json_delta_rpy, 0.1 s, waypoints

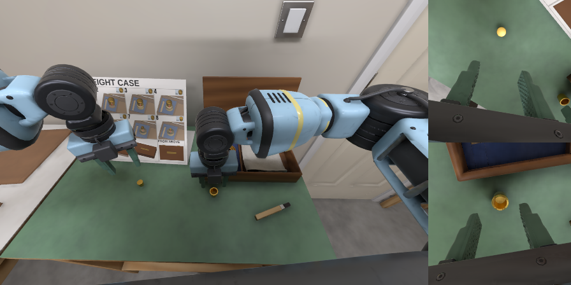R 409 -23 77, 1 0 -100, -3 -100 0, 50. L 438 209 150, 0 0 -100, 35 -94 0, 50. Base. Camera 188 -6 485, 68 -6 -73, -8 -100 0

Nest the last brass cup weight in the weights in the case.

{"right": {"position": {"x": 1.2, "y": -0.2, "z": -20.0}}, "left": {"position": {"x": 0.4, "y": -0.8, "z": 0.6}}, "base": {"forward": -0.1, "left": 0.1, "turn_left": 0.0}}
